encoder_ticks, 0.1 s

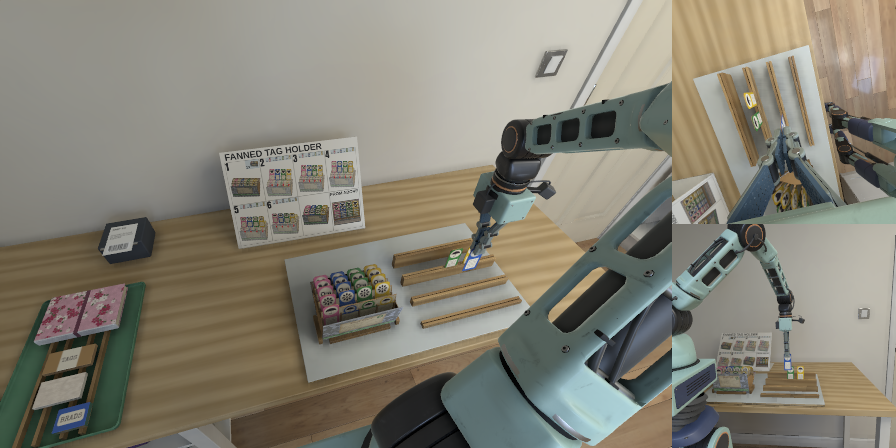R joints 80 41 50 103 -39 54 -103, 386 -336 218, 0 -1 -100, -100 0 0, 0. Torso joints 445. Base. Head -15 45. Camera -2 114 784, 68 -18 -71, -26 -97 0
2961,2510,2621,3224,1607,2667,878,0,445,0,0,2048,1877,2561

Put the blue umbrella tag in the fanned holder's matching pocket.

2955,2461,2654,3300,1629,2653,934,0,444,0,0,2048,1878,2561
